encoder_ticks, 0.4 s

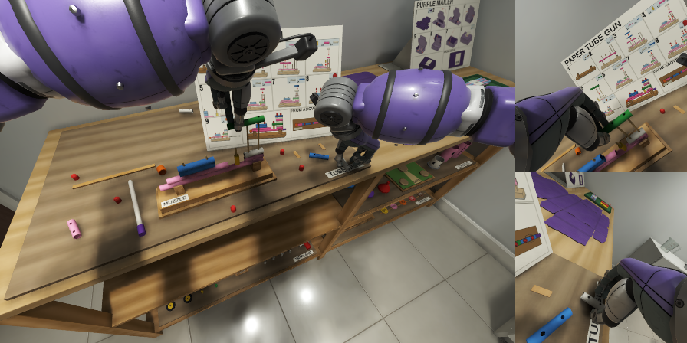R joints 112 58 -95 105 59 -108 140, 482 -356 32, 0 1 -100, -6 -100 -1, 27, tips 15 26 124, 24 68 125, 7 68 125, -10 40 66. L joints 126 11 -84 100 59 -99 89, 521 -67 188, 1 2 -100, -100 -8 -1, 9, tips 15 -34 124, 23 -58 125, 6 -57 126, -10 -42 56. Torso joints 372. Base. Head -15 49. Camera 179 -20 428, 63 -17 -75, -26 -97 0
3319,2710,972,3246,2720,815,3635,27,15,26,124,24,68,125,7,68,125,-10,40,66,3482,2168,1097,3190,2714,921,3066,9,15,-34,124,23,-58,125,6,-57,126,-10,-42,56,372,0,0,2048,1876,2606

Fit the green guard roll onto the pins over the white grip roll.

3309,2708,970,3242,2714,824,3639,27,15,26,124,23,67,125,7,67,125,-10,40,66,3474,2169,1092,3193,2706,925,3070,0,16,-46,121,22,-53,123,6,-51,122,-10,-43,55,372,0,0,2048,1877,2605
